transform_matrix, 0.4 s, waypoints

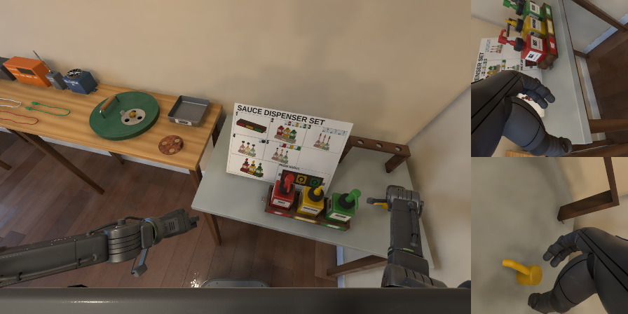R 424 -585 40, -17 -35 -92, 90 -44 0, 45, tips 12 10 104, 20 68 105, 6 68 105, -8 34 55, -18 33 50. L 309 160 152, 41 11 -91, -26 97 0, 50, tips 12 -8 105, 20 -70 105, 5 -71 105, -8 -34 55, -18 -33 50. Base. Head 0 55. Camera 124 0 769, 57 0 -82, 0 -100 0
right matrix: 0.402 0.899 -0.173 0.424 0.827 -0.437 -0.353 -0.585 -0.393 -0.001 -0.919 0.040; gripper: 0.045; thumb: 0.012 0.010 0.104; index: 0.020 0.068 0.105; middle: 0.006 0.068 0.105; ring: -0.008 0.034 0.055; little: -0.018 0.033 0.050
left matrix: -0.876 -0.257 0.408 0.309 -0.233 0.966 0.110 0.160 -0.423 0.001 -0.906 0.152; gripper: 0.050; thumb: 0.012 -0.008 0.105; index: 0.020 -0.070 0.105; middle: 0.005 -0.071 0.105; ring: -0.008 -0.034 0.055; little: -0.018 -0.033 0.050
base: 0.000 0.000 0.000
head: 0.001 0.960

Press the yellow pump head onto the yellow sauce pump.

right matrix: 0.403 0.899 -0.174 0.425 0.826 -0.438 -0.353 -0.584 -0.394 -0.001 -0.919 0.019; gripper: 0.006; thumb: 0.012 0.027 0.104; index: 0.020 0.054 0.105; middle: 0.006 0.054 0.105; ring: -0.008 0.034 0.054
left matrix: -0.876 -0.257 0.408 0.309 -0.233 0.966 0.109 0.160 -0.423 0.001 -0.906 0.152; index: 0.019 -0.071 0.105; middle: 0.005 -0.070 0.105; ring: -0.008 -0.034 0.056; little: -0.018 -0.033 0.049
